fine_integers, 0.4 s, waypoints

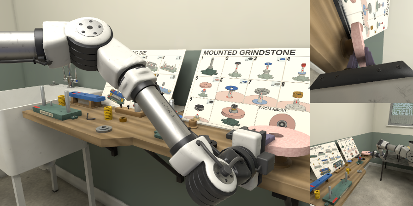R 877 -371 57, 100 7 -1, 1 1 100, 20. Base. Camera 377 -598 277, 60 77 -23, 79 -62 -2
87684,-37060,5739,11767,12786,12478,1997,0,0,0

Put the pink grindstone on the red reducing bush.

86825,-34234,12805,11509,12885,12849,968,-2,4,2
